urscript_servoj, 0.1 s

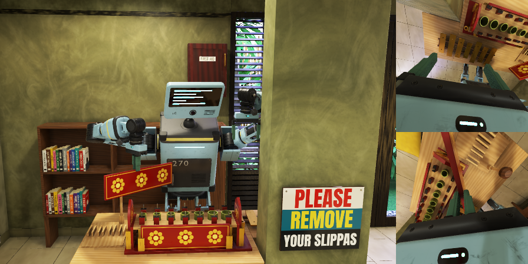R joints 143 53 -94 107 -71 101 -77, 466 -271 1090, 2 -1 -100, -75 -66 -1, 11. L joints 158 47 -91 94 123 -115 55, 430 265 1234, 0 0 -100, 0 -100 0, 110. Torso joints 401. Base. Camera 2088 -92 1538, -98 7 -17, 7 100 1
servoj([2.4912, 0.9196, -1.6379, 1.8605, -1.2458, 1.7667, -1.3359]) # right
rq_move(230) # right
servoj([2.7612, 0.8143, -1.5907, 1.6488, 2.1390, -2.0099, 0.9625]) # left
rq_move(0) # left
set_torso([0.401])
set_base([0.000, 0.000, 0.0000])

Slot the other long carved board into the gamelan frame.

servoj([2.5083, 0.8122, -1.6611, 1.8695, -1.2194, 1.7172, -1.0751]) # right
rq_move(255) # right
servoj([2.7586, 0.8163, -1.5915, 1.6517, 2.1384, -2.0074, 0.9626]) # left
set_torso([0.402])
